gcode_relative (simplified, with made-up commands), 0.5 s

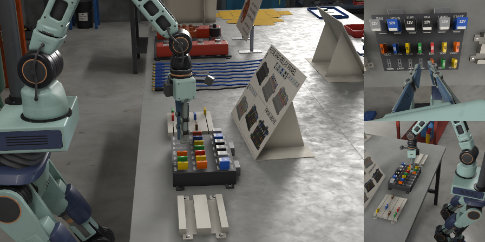R 431 -29 910, 0 0 -100, 24 -97 0, 23. Base. Camera 387 -1618 1558, 2 93 -36, 100 -4 -3

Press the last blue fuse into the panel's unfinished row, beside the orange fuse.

G91 G1 X16.6 Y108.2 Z0.0 A0.0 B0.2 C21.1 S22.9
